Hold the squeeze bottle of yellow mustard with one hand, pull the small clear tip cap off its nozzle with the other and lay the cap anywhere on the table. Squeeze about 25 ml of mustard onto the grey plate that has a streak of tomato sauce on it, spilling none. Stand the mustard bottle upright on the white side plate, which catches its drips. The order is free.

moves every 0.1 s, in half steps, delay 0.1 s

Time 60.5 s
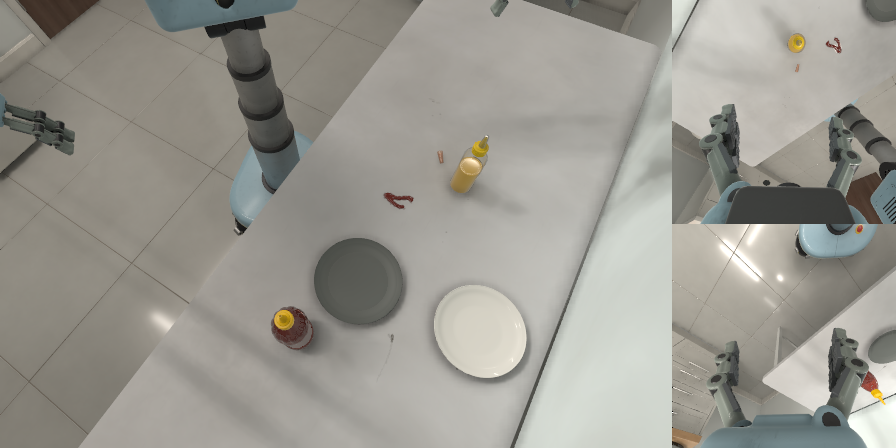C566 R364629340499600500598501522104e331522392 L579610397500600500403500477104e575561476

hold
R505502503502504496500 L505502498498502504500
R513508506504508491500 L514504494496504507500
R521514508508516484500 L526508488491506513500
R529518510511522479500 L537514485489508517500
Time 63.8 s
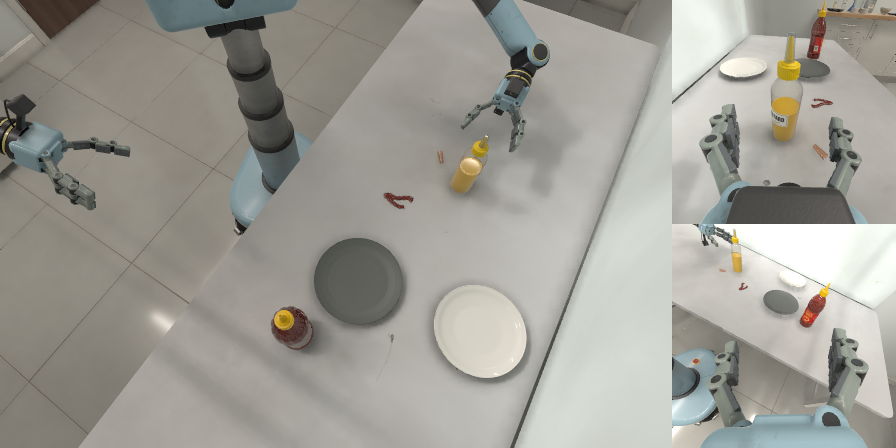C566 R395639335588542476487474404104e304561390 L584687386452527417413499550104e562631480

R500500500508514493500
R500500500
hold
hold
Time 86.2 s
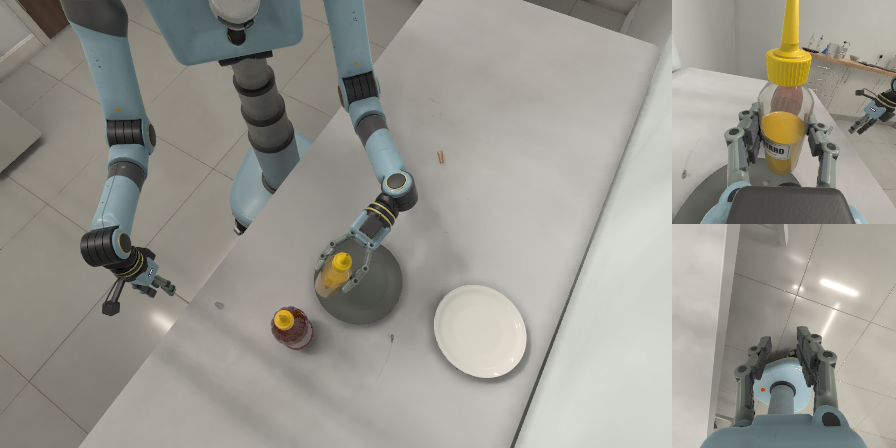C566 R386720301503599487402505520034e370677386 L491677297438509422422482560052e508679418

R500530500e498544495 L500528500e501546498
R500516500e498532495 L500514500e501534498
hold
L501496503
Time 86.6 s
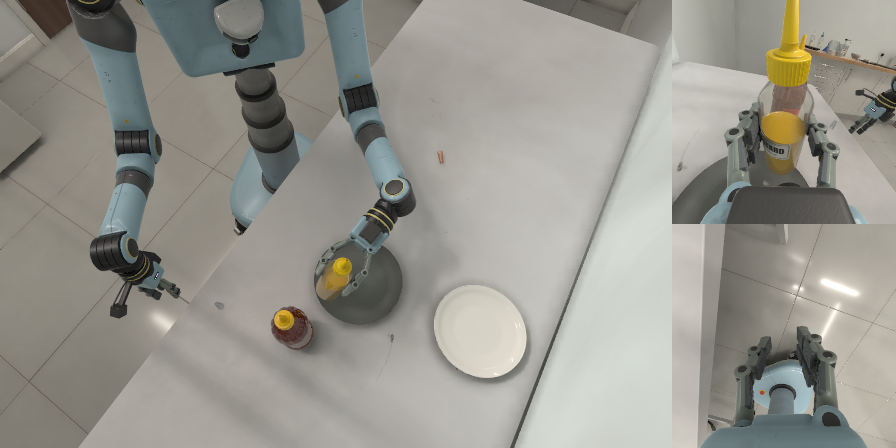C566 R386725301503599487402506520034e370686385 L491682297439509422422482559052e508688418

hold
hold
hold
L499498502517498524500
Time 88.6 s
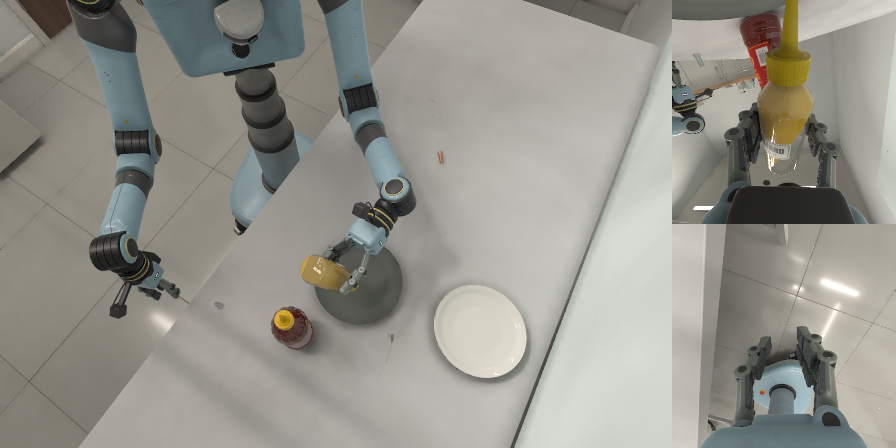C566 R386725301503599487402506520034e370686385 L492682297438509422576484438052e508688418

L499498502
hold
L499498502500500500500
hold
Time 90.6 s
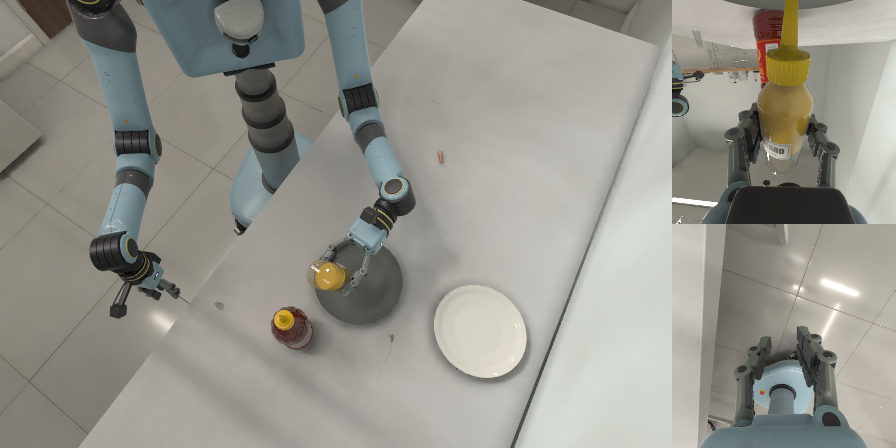C566 R386725301503599487402506520034e370686385 L491682297439509421578492438052e508688418

hold
hold
hold
hold
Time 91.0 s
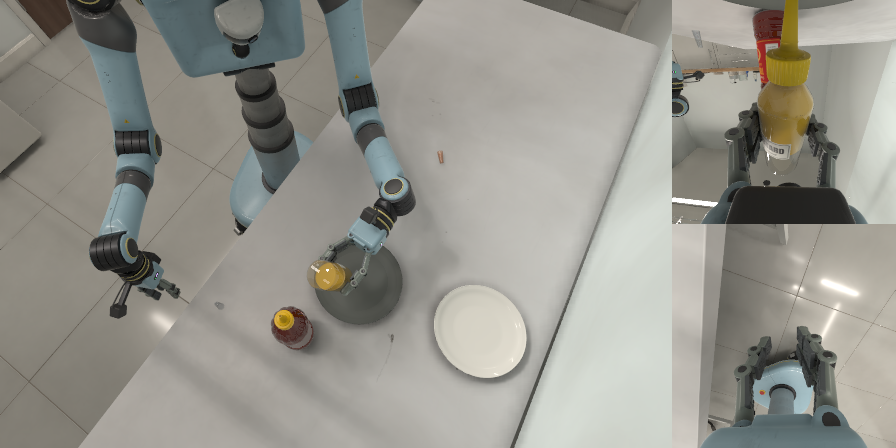C566 R386725301503599487402506520034e370686385 L491682297439509421578492438052e508688418

hold
hold
hold
hold
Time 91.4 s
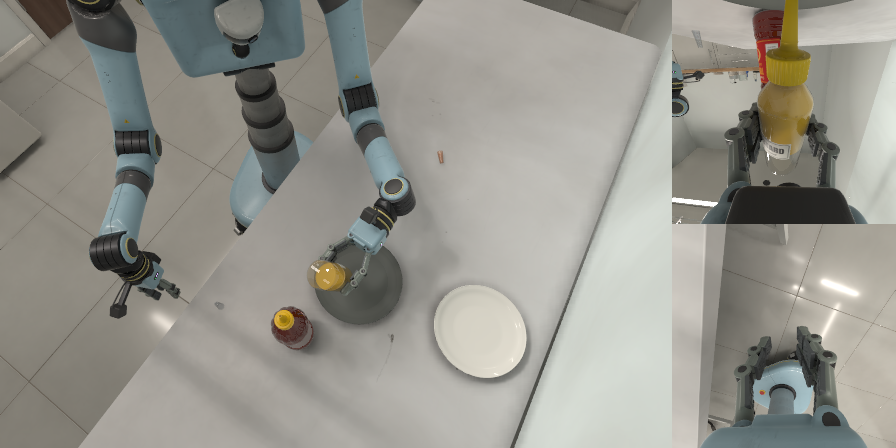C566 R386725301503599487402506520034e370686385 L491682297439509421578492438052e508688418

hold
hold
hold
L500498500500502500508
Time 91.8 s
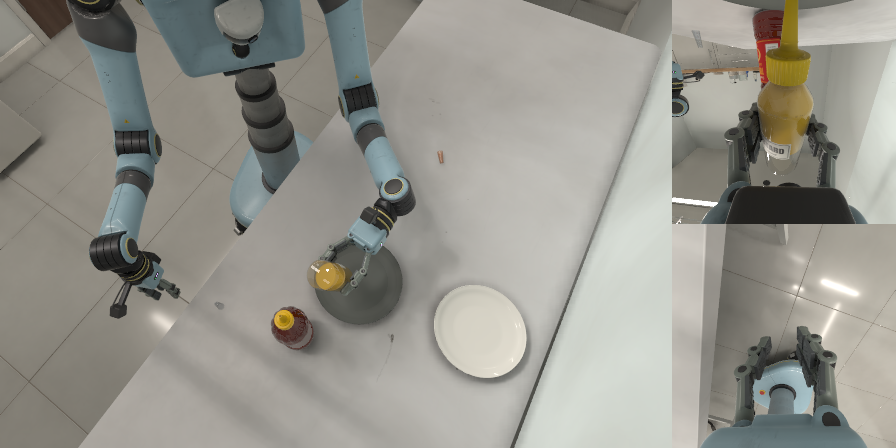C566 R386725301503599487402506520034e370686385 L491682297439509421578492438052e508688418

hold
hold
hold
hold
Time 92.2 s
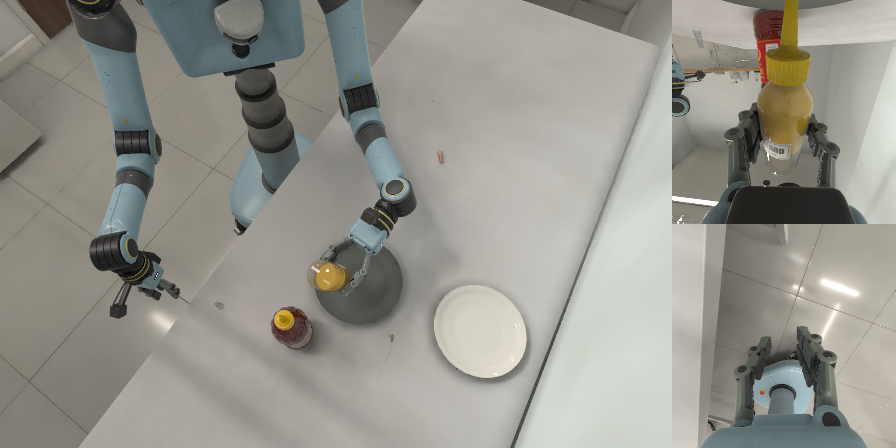C566 R386725301503599487402506520034e370686385 L491682297438510422578492438052e508688418

hold
hold
hold
hold
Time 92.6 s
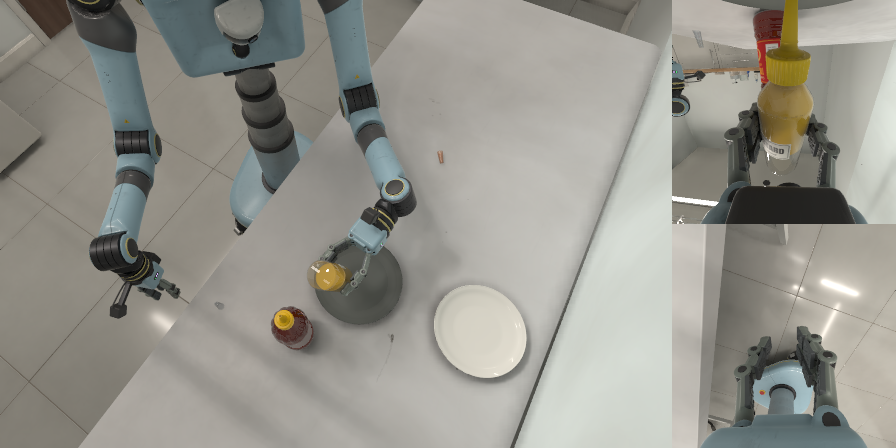C566 R386725301503599487402506520034e370686385 L491682297438510422578492438052e508688418

hold
L499496502500500500490
hold
hold
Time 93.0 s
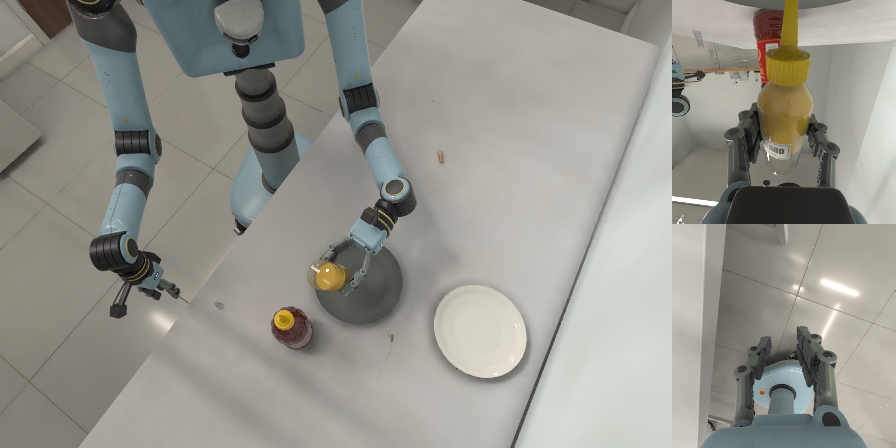C566 R386725301503599487402506520034e370686385 L491682297438510422578492438052e508688418

hold
hold
hold
hold
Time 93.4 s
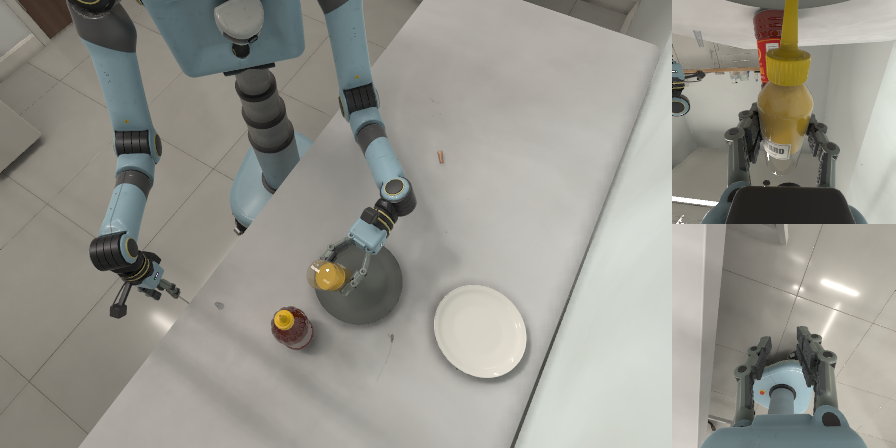C566 R386725301503599487402506520034e370686385 L491682297438510422578493438052e508688418

hold
hold
hold
hold
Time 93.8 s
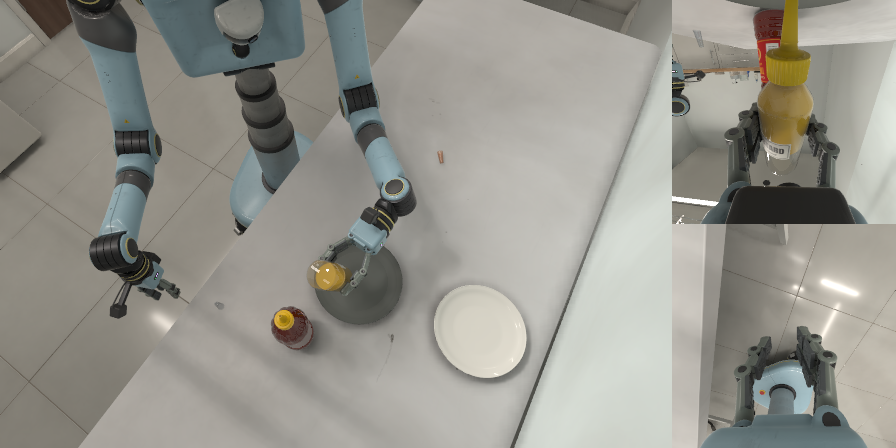C566 R386725301503599487402506520034e370686385 L491682297438510422578493438052e508688418

hold
hold
hold
hold
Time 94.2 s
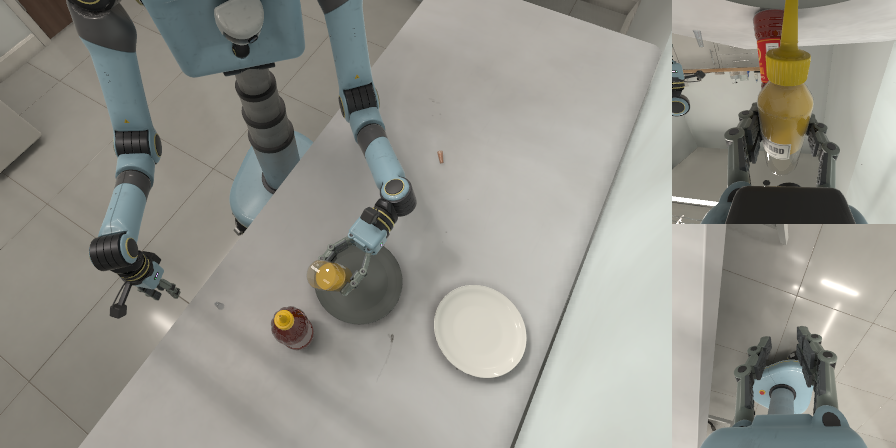C566 R386725301503599487402506520034e370686385 L491682297438510422578493438052e508688418

hold
hold
hold
hold
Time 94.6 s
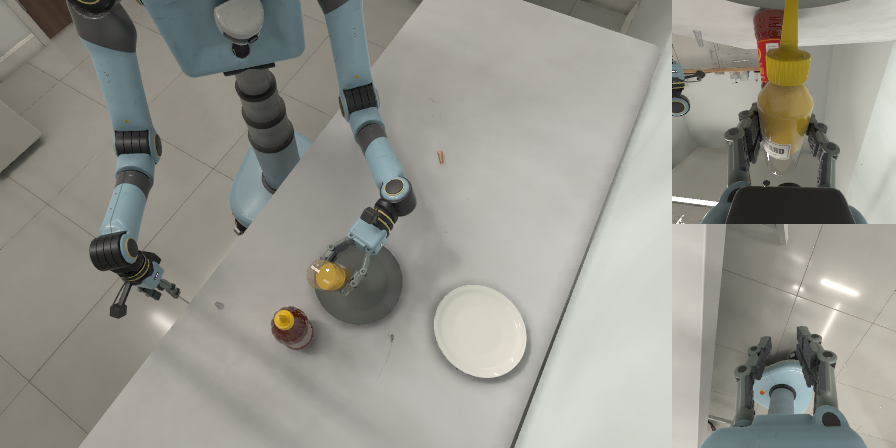C566 R386725301503599487402506520034e370686385 L491682297438510422578493438052e508688418

hold
hold
hold
L501498503500500500508
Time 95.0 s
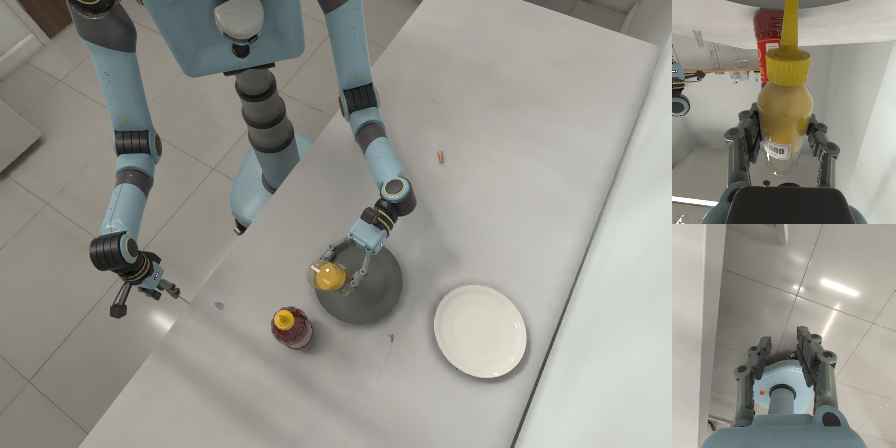C566 R386725301503599487402506520034e370686385 L491682297438510422578493438052e508688418

hold
hold
L500498500
hold
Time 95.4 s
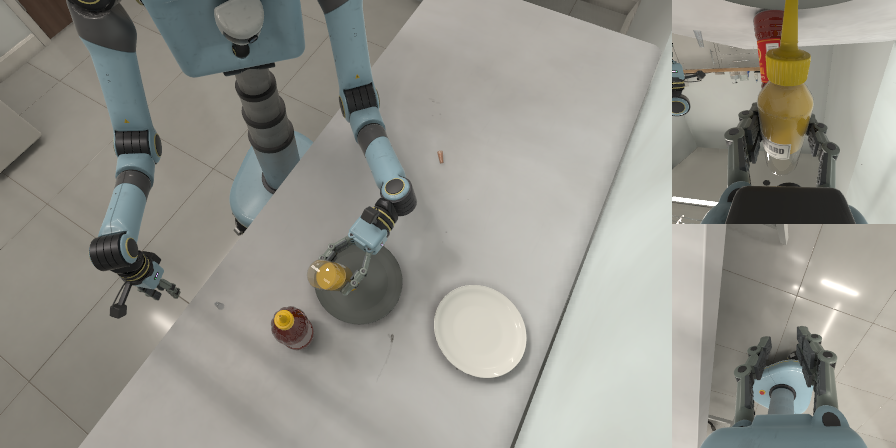C566 R386725301503599487402506520034e370686385 L492682297438510422578493438052e508688418

hold
hold
hold
hold
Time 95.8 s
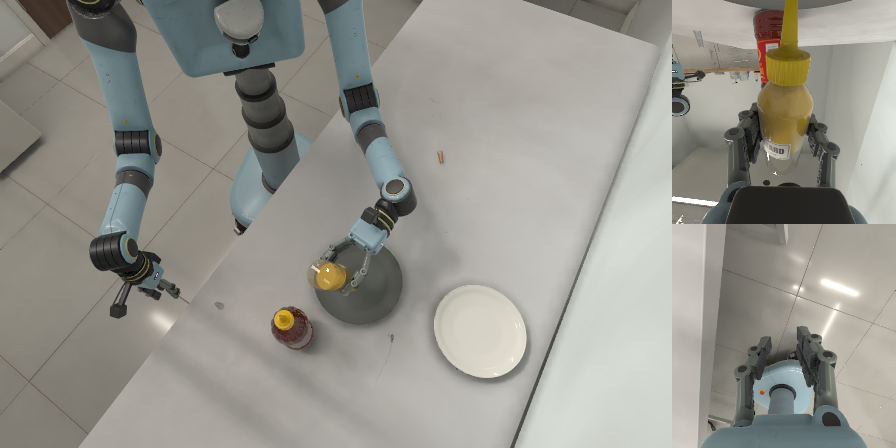C566 R386725301503599487402506520034e370686385 L492682297438510422578493438052e508688418

hold
hold
hold
hold
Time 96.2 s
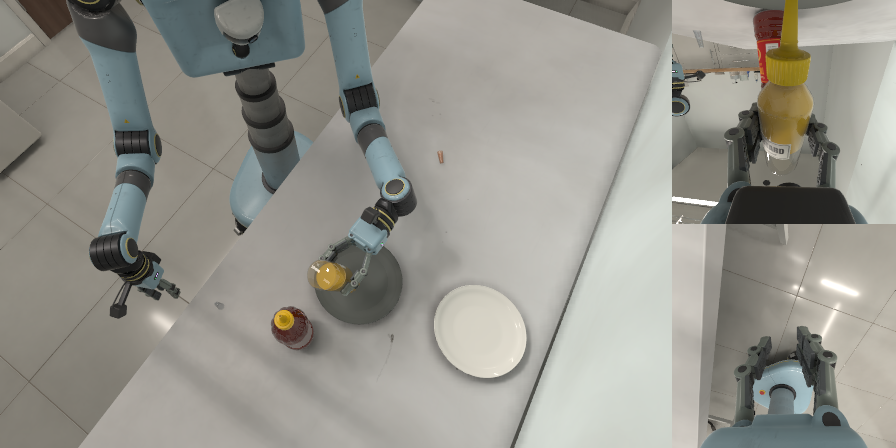C566 R386725301503599487402506520034e370686385 L492682297438510422578493438052e508688418

L499498502500500500490
hold
hold
hold
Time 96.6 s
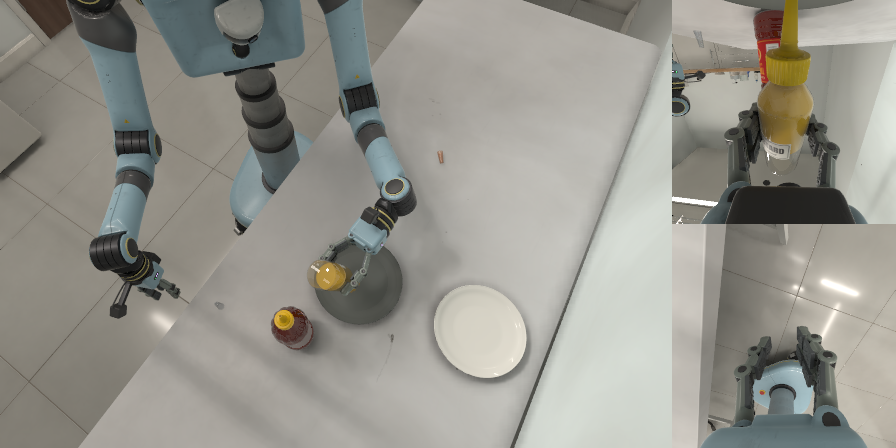C566 R386725301503599487402506520034e370686385 L492682297438510422578493438052e508688418

hold
hold
hold
hold
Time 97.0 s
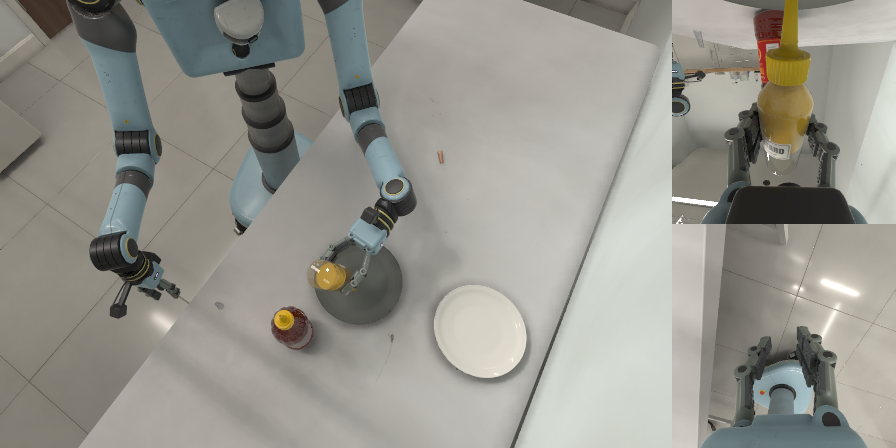C566 R386725301503599487402506520034e370686385 L491682297438510422578493438052e508688418

hold
hold
hold
hold
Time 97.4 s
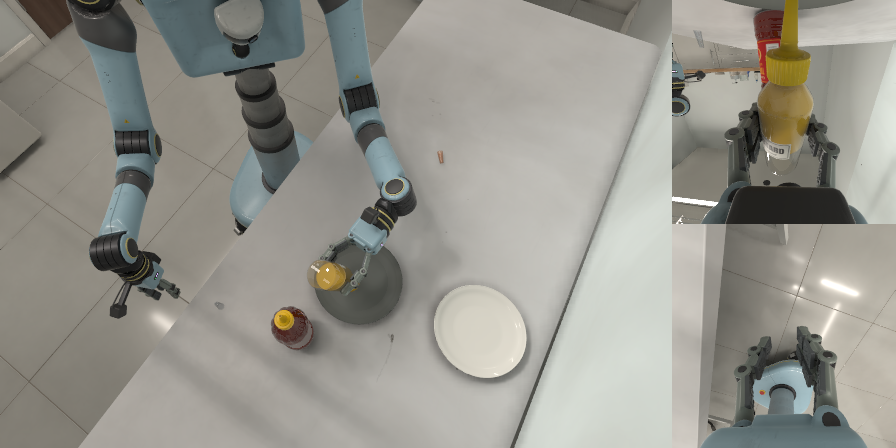C566 R386725301503599487402506520034e370686385 L492682297438510422578493438052e508688418

hold
hold
hold
hold
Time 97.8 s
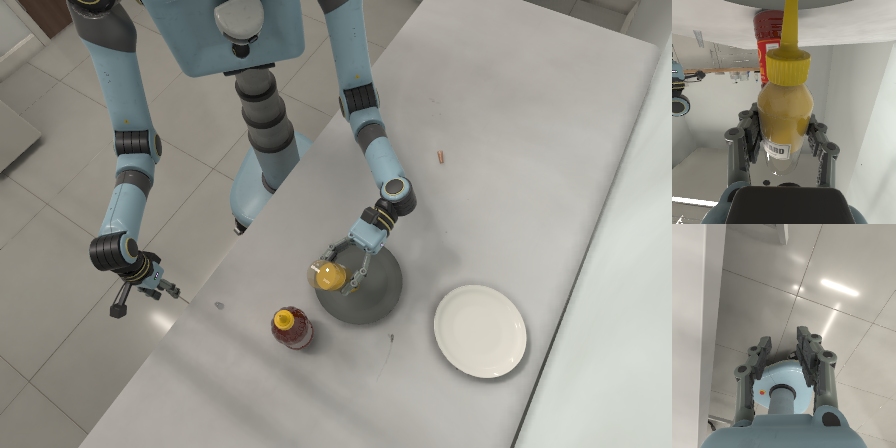C566 R386725301503599487402506520034e370686385 L492682297438510422578493438052e508688418

hold
hold
hold
hold
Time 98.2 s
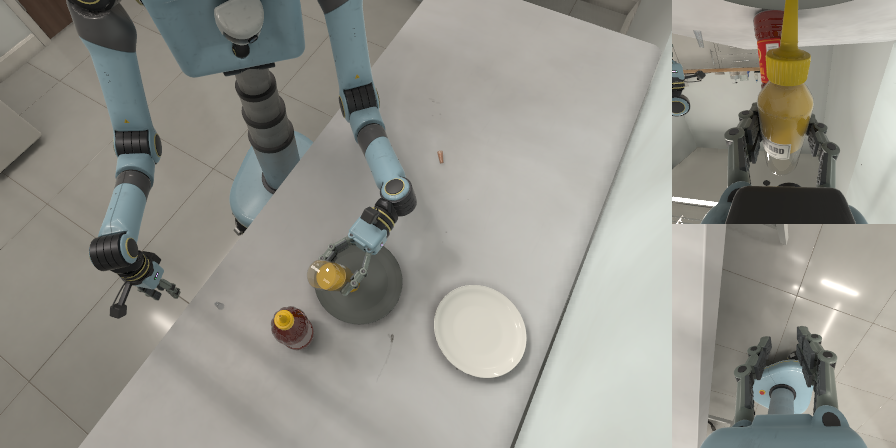C566 R386725301503599487402506520034e370686385 L492682297438510422578493438052e508688418

hold
hold
hold
hold
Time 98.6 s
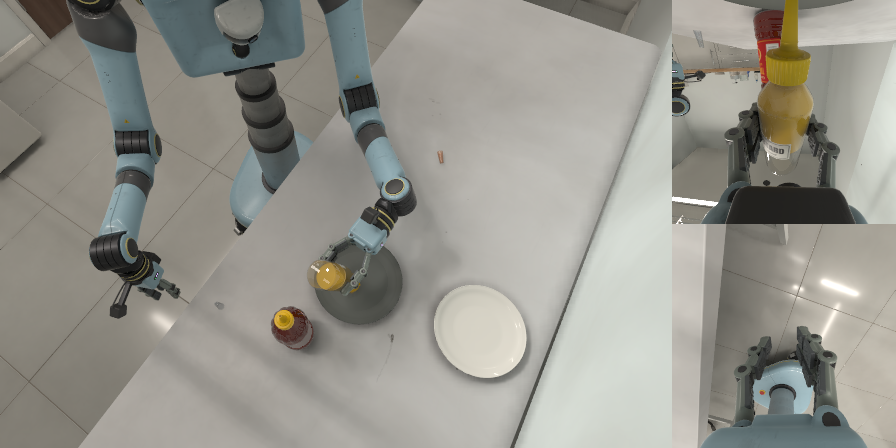C566 R386725301503599487402506520034e370686385 L492682297438510422578493438052e508688418

hold
hold
hold
hold
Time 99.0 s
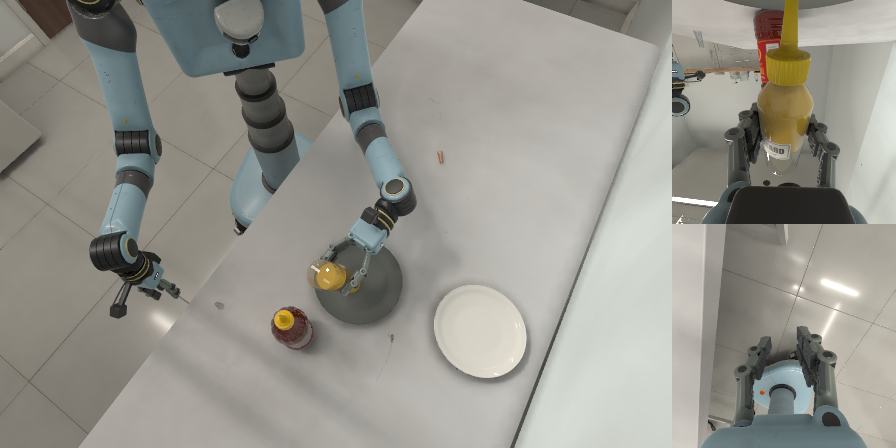C566 R386725301503599487402506520034e370686385 L492682297438510422578493438052e508688418

hold
hold
hold
hold
